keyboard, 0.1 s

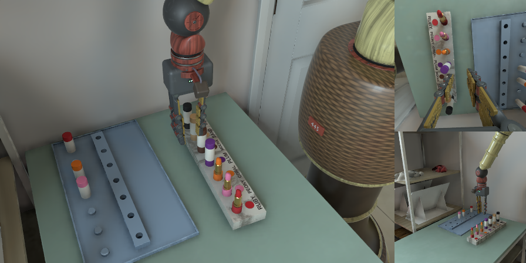R -20 555 625, 0 100 1, -93 1 -37, 35. Base. Camera 1480, 0 67 74, 100 0 0

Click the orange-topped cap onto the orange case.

> a25 f1 s1
